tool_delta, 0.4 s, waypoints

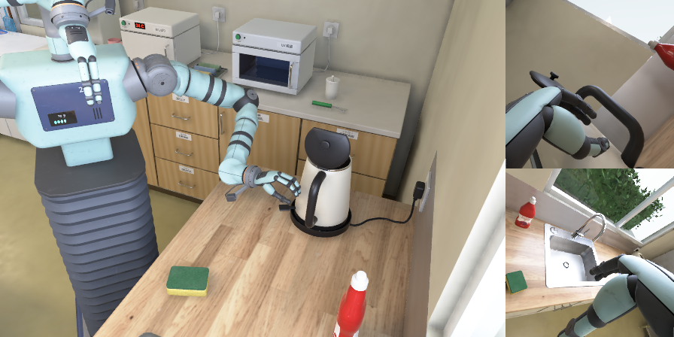R -295 316 704, 0 100 0, 38 0 -92, 81, tips 13 -10 103, 18 89 104, 3 90 105. L 123 679 838, 76 48 -43, -41 88 25, 31, tips 13 -18 104, 18 -61 105, 3 -61 105. Camera 796, 2 57 82, 100 -3 0

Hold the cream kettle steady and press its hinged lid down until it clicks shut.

R500501500 L490452590500498506499t500500500i500500500m500500500
